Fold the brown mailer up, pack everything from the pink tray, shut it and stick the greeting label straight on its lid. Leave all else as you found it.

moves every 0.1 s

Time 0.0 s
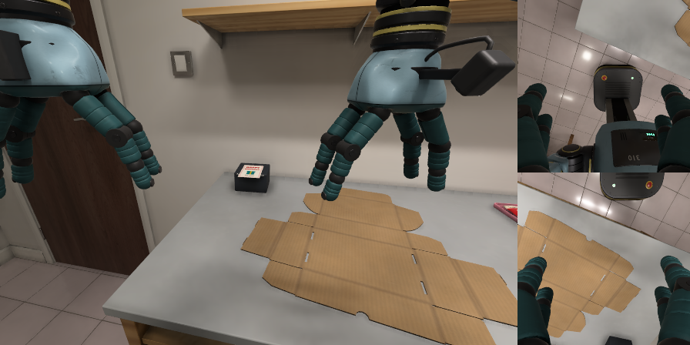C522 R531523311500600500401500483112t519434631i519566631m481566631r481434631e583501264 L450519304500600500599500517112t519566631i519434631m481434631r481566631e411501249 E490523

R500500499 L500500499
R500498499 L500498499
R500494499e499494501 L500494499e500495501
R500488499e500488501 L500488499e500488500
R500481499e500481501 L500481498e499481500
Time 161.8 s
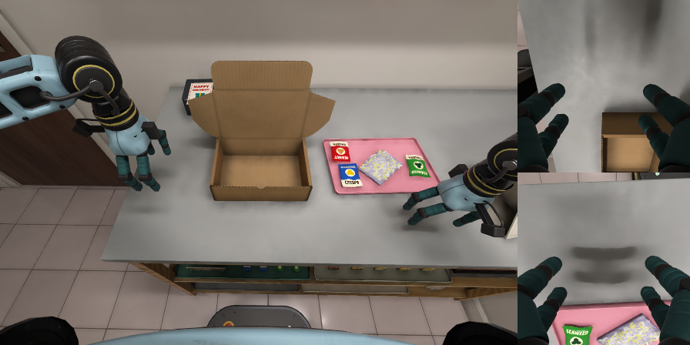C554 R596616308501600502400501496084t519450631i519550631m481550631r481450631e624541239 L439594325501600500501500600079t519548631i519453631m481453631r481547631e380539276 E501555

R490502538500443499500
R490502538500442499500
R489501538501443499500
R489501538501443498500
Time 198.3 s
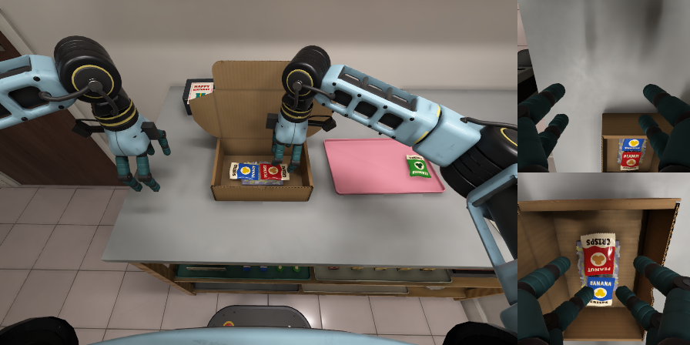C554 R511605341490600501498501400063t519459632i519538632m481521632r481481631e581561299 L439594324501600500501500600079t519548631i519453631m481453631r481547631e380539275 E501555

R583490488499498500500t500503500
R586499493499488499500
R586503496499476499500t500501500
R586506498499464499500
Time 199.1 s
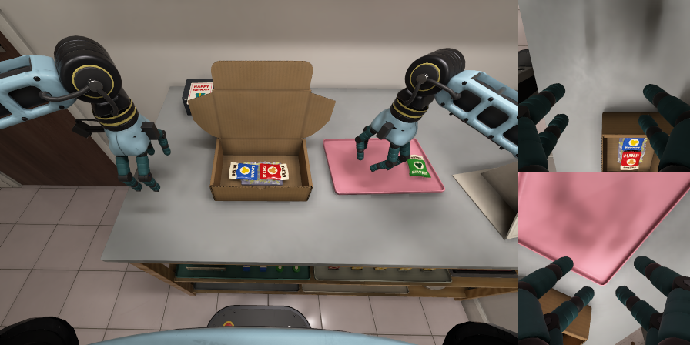C554 R571606340492599494563501422061t519462631i519539632m481521632r481481631e610557277 L439594324501600500501500600079t519548631i519453631m481453631r481547631e380539275 E501555

R586509511501458499500
R586509511501458499500
R584511511501458498500
R574523511501461498500
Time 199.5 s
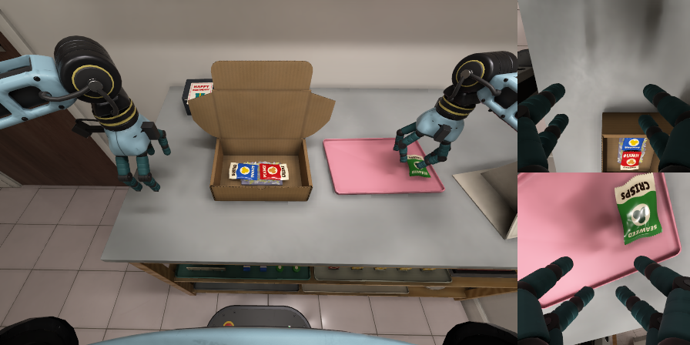C554 R599610344495600491592501461061t519462631i519539632m481521632r481481631e613556273 L439594324501600500501500600079t519548631i519453631m481453631r481547631e380539275 E501555

R560533510501465498500
R538529506501476498500
R519517503
hold
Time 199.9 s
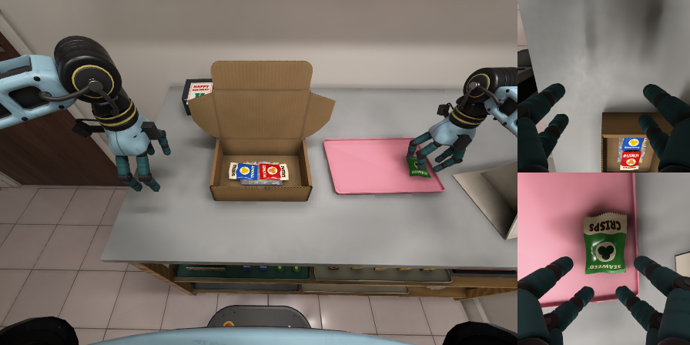C554 R612619346498600491599501486061t519462631i519539632m481521632r481481631e611558275 L439594324501600500501500600079t519548631i519453631m481453631r481547631e380539275 E501555

hold
hold
hold
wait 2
R498499499
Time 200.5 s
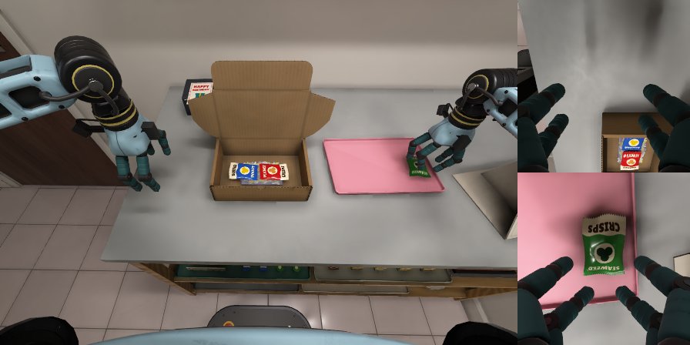C554 R612619347499600491599500486061t519462631i519539632m481521632r481481631e611558275 L439594324501600500501500600079t519548631i519453631m481453631r481547631e380539275 E501555

hold
hold
hold
R495505501499502506500
R492511502498504511500
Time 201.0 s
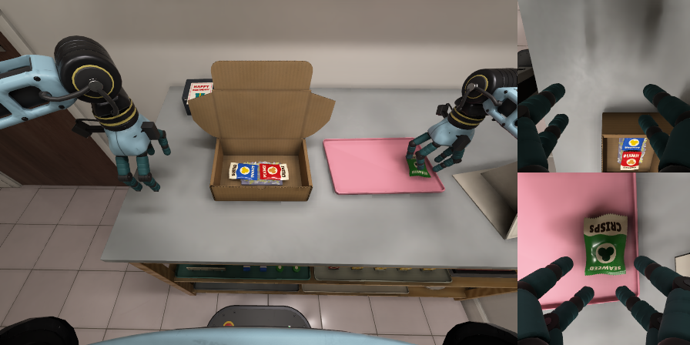C554 R611619347497600491599501486061t519462631i519539632m481521632r481481631e611558275 L439594324501600500501500600079t519548631i519453631m481453631r481547631e380539275 E501555

R492514502498504511500
R495513500
R494510500
R492507500
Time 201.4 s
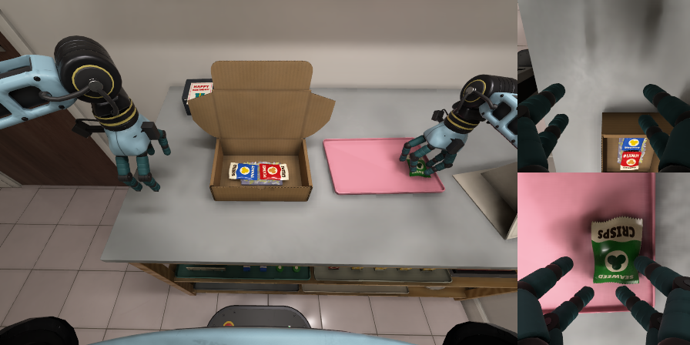C554 R609624347487599489598511482061t519462631i519539632m481521632r481481631e609561277 L439594324501600500501500600079t519548631i519453631m481453631r481547631e380539275 E501555

R489505501i500500499
R489504501
R492504500
R496501499
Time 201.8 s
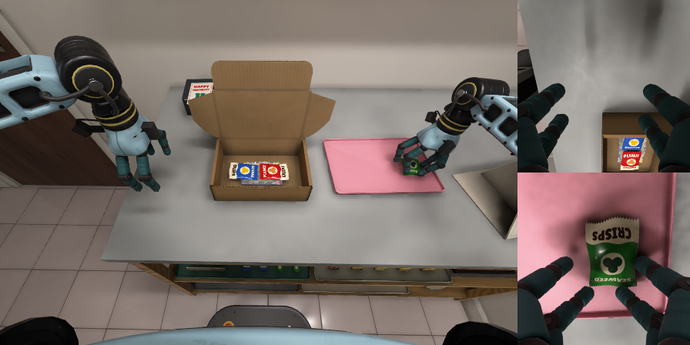C554 R606625348488599490598510482061t519462631i519539631m481521632r481481631e609561278 L439594324501600500501500600079t519548631i519453631m481453631r481547631e380539275 E501555

R499496498
R502490498500500499500
R504484498501500494500
R505481498502499490500
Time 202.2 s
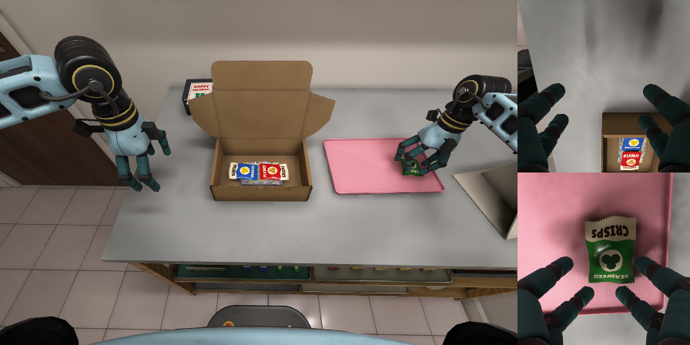C554 R606623348490599490598509482061t519462631i519539631m481521632r481481631e609560277 L439594324501600500501500600079t519548631i519453631m481453631r481547631e380539275 E501555

R504486498502499490500
R502492499
R501497499
hold
